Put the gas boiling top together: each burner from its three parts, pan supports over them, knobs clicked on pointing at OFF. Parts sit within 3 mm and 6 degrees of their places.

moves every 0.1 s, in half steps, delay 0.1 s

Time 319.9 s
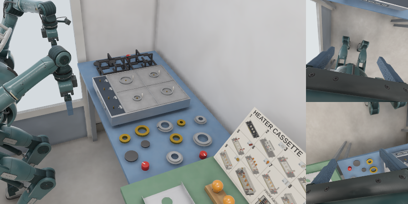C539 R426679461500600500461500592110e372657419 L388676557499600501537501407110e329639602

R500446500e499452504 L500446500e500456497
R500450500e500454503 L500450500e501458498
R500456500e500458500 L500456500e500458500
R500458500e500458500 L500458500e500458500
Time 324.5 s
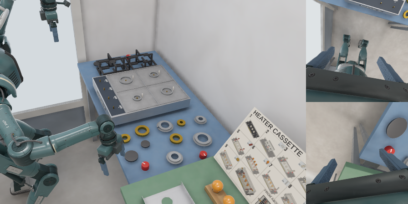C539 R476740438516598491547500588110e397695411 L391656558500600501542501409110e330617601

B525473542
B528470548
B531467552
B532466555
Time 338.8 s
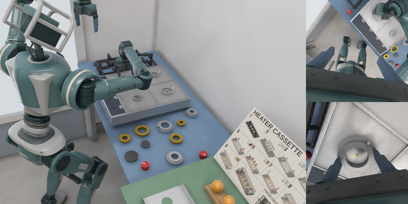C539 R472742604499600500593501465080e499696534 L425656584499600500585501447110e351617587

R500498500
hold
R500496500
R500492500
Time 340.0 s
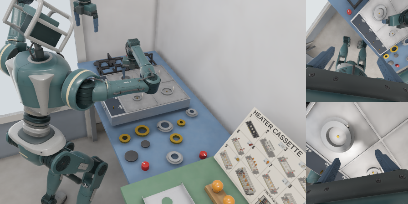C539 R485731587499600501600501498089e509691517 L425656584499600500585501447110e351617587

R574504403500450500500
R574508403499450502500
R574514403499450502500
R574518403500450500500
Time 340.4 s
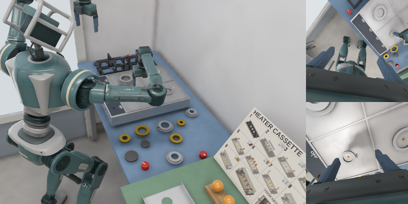C539 R501731566500600500594500534089e515690494 L425656584499600500585501447110e351617587

R573522404500450500500
R573524404498450499500
R572532406498450499500
R569540409500450500500
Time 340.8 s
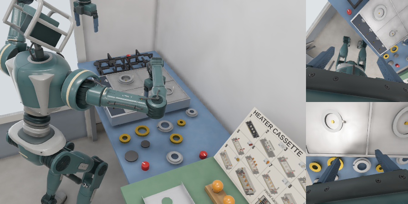C539 R516736546500600500575500566089e514689471 L425656584499600500585501447110e351617587

R564550415500452500500
R555558429500456500500
R536554452500466500500
R517542477500478500500
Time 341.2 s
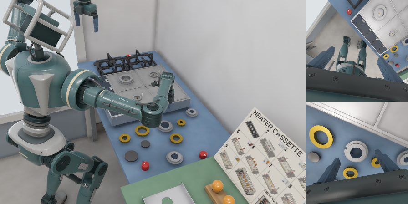C539 R529746529500600500549500587089e509686456 L425656584499600500585501447110e351617587

R506522492498488499500
hold
hold
hold
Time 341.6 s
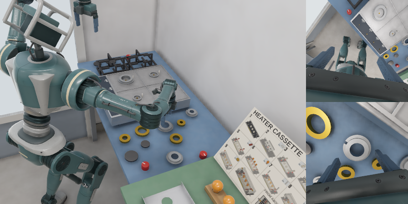C539 R532751525500600500539500592089e508686455 L425656584499600500585501447110e351617587

hold
R497524500
R497546500
R499552502
R500544500
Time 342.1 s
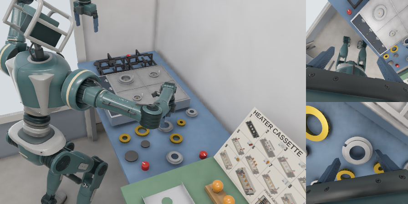C539 R532757526500600500539500592089e509687456 L425656584499600500585501447110e351617587

R498532499
R500518500501500498472
R500508500
R500504500
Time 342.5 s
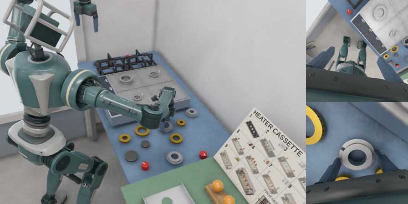C539 R531763526500600500539500592081e509688457 L425656584499600500585501447110e351617587

hold
hold
R500490500500506500500
R500476500500516500500
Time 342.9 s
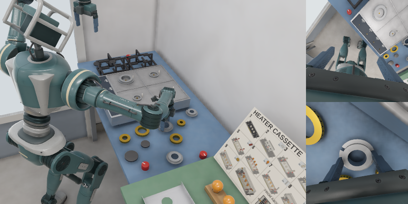C539 R531763526500600500539500592071e509688457 L425656584499600500585501447110e351617587

R502462501500532500500
R502454501500548500500
R499450504500558500500
R501448508500562500500
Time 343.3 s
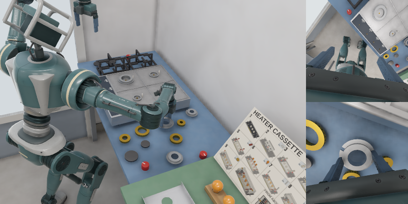C539 R532755526500600500563500578071e509687456 L425656584499600500585501447110e351617587

R501450514500564500500
R502452523500564500500
R501458530500562500500
R502462535500562500500
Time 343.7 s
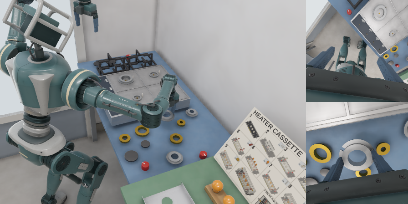C539 R532745529500600500591500542071e509687457 L425656584499600500585501447110e351617587

R503466539500564500500e514502536
R504468542500564500500e513498537
R502472544500562500500
R501476545500562500500
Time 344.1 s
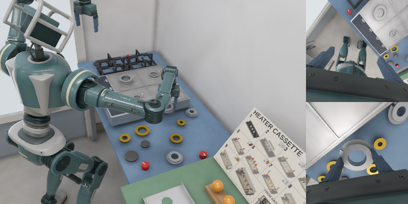C539 R532738538500600500600500497071e512687464 L425656584499600500585501447110e351617587

R504478548498562499500
R503480549498564499500
R503482549501564498500
R503484549501562498500
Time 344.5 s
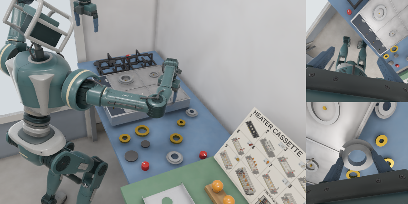C539 R533734548500600499588500452071e514688475 L425656584499600500585501447110e351617587

R503486549500562500500
R501488551500564500500
R503490552500564500500
R503492552500562500500
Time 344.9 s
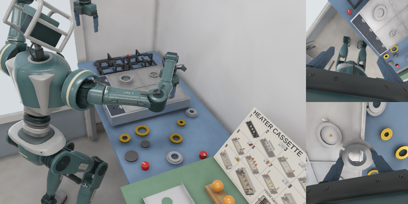C539 R533731558500600500557500418071e515689485 L425656584499600500585501447110e351617587

R504496551500562500500
R504496551501564498500
R503498552501564498500e494492550
R503502552500562497500
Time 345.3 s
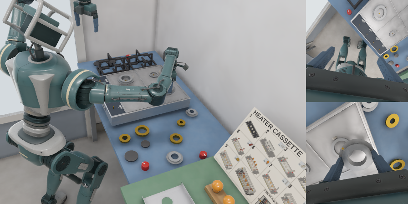C539 R534730569499600500515500401071e515689497 L425656584499600500585501447110e351617587

R501510548498560499500
R502516541500556500500
R502516528500542500500
R501514514500528500500
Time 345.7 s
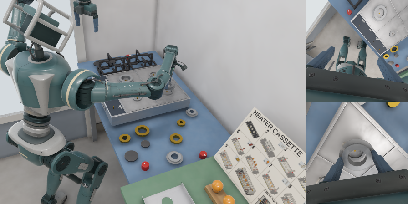C539 R535732579499600500473500404071e513689507 L425656584499600500585501447110e351617587

R500508506501514498500
hold
R500498500500500500500
hold
hold
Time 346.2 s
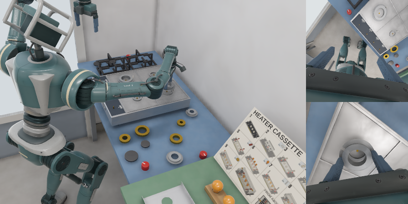C539 R535734580500600500464500407071e512690509 L425656584499600500585501447110e351617587

R497510497500500506500
R498520496498498512500
R498524496497498510500
R497520500496500507500
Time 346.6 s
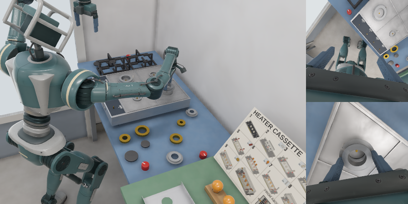C539 R535736580496600500465498407071e512691510 L425656584499600500585501447110e351617587

R498516499
R501512498499500502500
R504508501
R507504504
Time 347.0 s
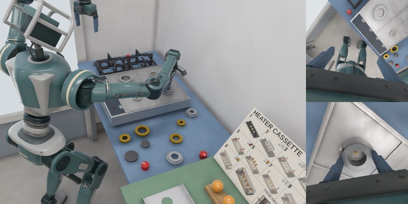C539 R534740579492600498465495407071e511692511 L425656584499600500585501447110e351617587

R506504502502500494500
R502506501505500491500
R497508500506500490500
R496508499504500493500
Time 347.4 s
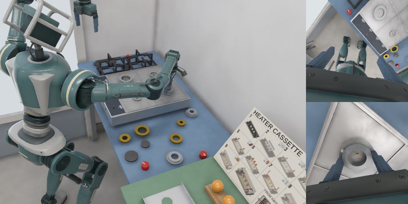C539 R535741580496600500465498406071e511693510 L425656584499600500585501447110e351617587

hold
R498502499
hold
hold
R500502500500500500514
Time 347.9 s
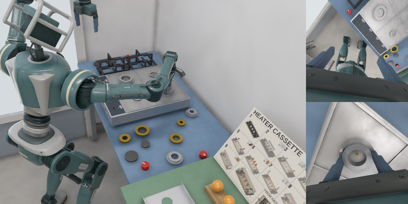C539 R535742580499600501465501406071e512693508 L425656584499600500585501447110e351617587

R500500500
hold
R500496500
R500496500
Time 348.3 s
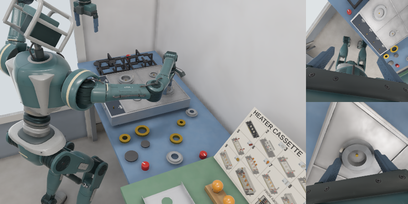C539 R535742580499600501465501406085e512693508 L425656584499600500585501447110e351617587

R500492500
R501478498
R502462491
R505452460
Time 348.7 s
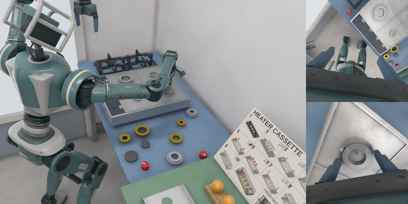C539 R535740580499600501465501406085e512692508 L425656584499600500585501447110e351617587

R509450424
R517470394
R518498379
R518522374
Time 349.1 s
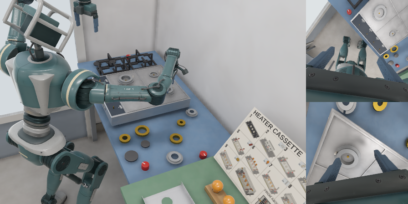C539 R537730566500600501465501406085e515689494 L425656584499600500585501447110e351617587

R516532375
R515538377
R517540378
R517544378497502500500
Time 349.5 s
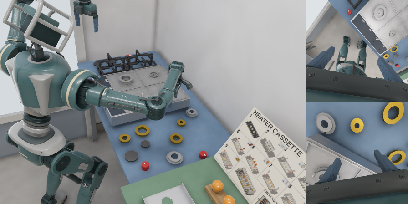C539 R540736539500600501465501406085e513689469 L425656584499600500585501447110e351617587

R517548381
R516548385
R514546394
R510534420
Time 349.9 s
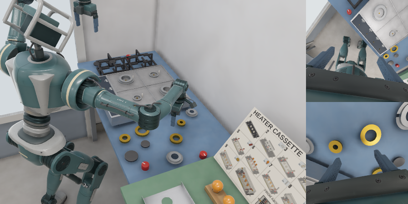C539 R544746514500600500464500407085e506683450 L425656584499600500585501447110e351617587

R507522448
R504512477
hold
hold
